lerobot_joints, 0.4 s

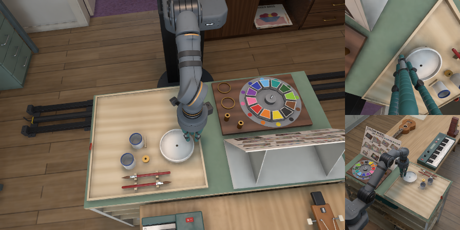R joints 11 -8 51 69 -19 70 -103, 680 -49 34, 0 0 -100, 99 -16 0, 23. Torso joints 688. Base. Camera 1062 -107 880, -50 -1 -87, 10 99 -7
{"j1.pos": 10.8, "j2.pos": -8.2, "j3.pos": 51.4, "j4.pos": 68.9, "j5.pos": -19.1, "j6.pos": 70.0, "j7.pos": -102.6, "grip.pos": 18, "t1.pos": 687.7, "forward.pos": 0.0, "left.pos": 0.0, "turn_left.pos": 0.0}

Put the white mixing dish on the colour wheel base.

{"j1.pos": 10.8, "j2.pos": -8.2, "j3.pos": 51.5, "j4.pos": 68.9, "j5.pos": -19.0, "j6.pos": 69.8, "j7.pos": -102.5, "grip.pos": 0, "t1.pos": 687.8, "forward.pos": 0.0, "left.pos": 0.0, "turn_left.pos": 0.0}
